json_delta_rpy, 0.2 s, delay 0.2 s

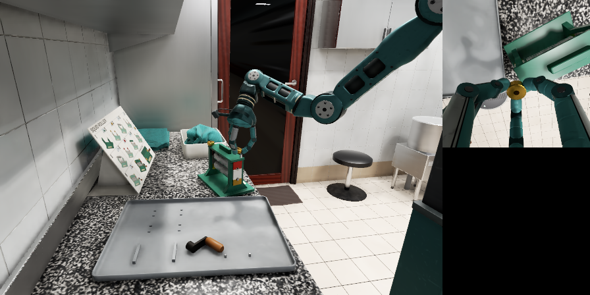R 392 385 1032, 6 9 -99, 76 -65 -1, 24, tips 0 -20 152, 18 10 152, -18 10 153. Base. Camera -486 631 1358, 92 -20 -33, -20 -98 1

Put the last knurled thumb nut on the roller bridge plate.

{"arm": {"position": {"x": 6.5, "y": -6.6, "z": -1.3}, "rotation": {"roll": -1.5, "pitch": 1.0, "yaw": -1.1}, "grip": 0.06}}
